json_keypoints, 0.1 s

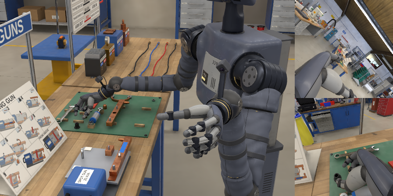R 503 -525 56, 57 37 -73, 55 -84 0, 21, tips 15 21 124, 15 71 125, 6 44 75, -10 40 66, -21 39 60. L 462 488 501, 100 7 4, 8 -99 -11, 96, tips 15 12 123, 21 -106 124, 4 -106 125, -13 -107 122, -28 -104 102. Base. Camera 737 1124 872, -30 -86 -41, -95 33 -1
{"right": {"points": [435.0, -569.9, 143.7, 492.3, -507.9, 56.0, 514.6, -542.3, 55.9], "thumb": [14.9, 21.5, 124.1], "index": [15.2, 71.4, 125.0], "middle": [6.4, 43.6, 74.7], "ring": [-9.7, 40.4, 65.8], "little": [-21.3, 39.2, 59.6]}, "left": {"points": [342.1, 479.4, 496.8, 466.2, 430.9, 494.8, 457.1, 545.9, 507.3], "thumb": [15.0, 12.0, 123.1], "index": [21.1, -105.6, 124.2], "middle": [4.0, -106.2, 125.3], "ring": [-12.6, -106.9, 121.5], "little": [-28.2, -104.4, 102.2]}, "base": [0.0, 0.0, 0.000]}

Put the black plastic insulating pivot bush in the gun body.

{"right": {"points": [439.5, -566.8, 134.6, 496.8, -504.9, 46.8, 519.1, -539.2, 46.7], "thumb": [15.0, 21.2, 124.2], "index": [15.1, 71.5, 125.0], "middle": [5.8, 43.6, 74.5], "ring": [-9.7, 40.7, 65.9], "little": [-20.8, 39.2, 58.9]}, "left": {"points": [342.1, 479.8, 496.6, 466.3, 431.3, 494.6, 457.2, 546.3, 507.1]}, "base": [0.1, 0.0, 0.000]}
